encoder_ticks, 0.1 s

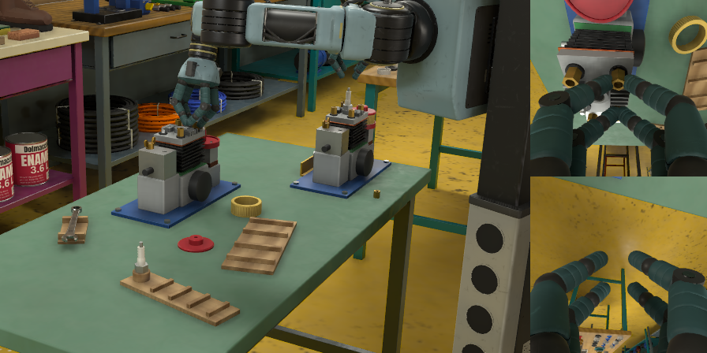R joints 96 43 -96 92 78 -93 16, 548 -247 220, 16 -25 -96, 84 54 0, 19, tips 19 -18 131, 19 17 131, -19 17 131, -19 -17 131. L joints 94 47 -101 87 -95 97 -120, 509 309 181, -10 28 -96, -93 -36 0, 6, tips 19 10 130, 19 -11 130, -19 -4 130, -19 5 129. Torso joints 714. Base. Camera -837 1414 648, 67 -67 -32, -69 -72 3
3142,2538,952,3099,2933,995,2235,19,19,-18,131,19,17,131,-19,17,131,-19,-17,131,3118,2581,903,3035,962,3155,687,6,19,10,130,19,-11,130,-19,-4,130,-19,5,129,714,0,0,2048

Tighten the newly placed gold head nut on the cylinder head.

3141,2538,951,3098,2933,995,2234,18,19,-18,131,19,17,131,-19,17,131,-19,-17,131,3126,2601,897,3080,924,3127,534,0,19,-21,108,19,32,92,-19,36,91,-19,-36,92,714,0,0,2048
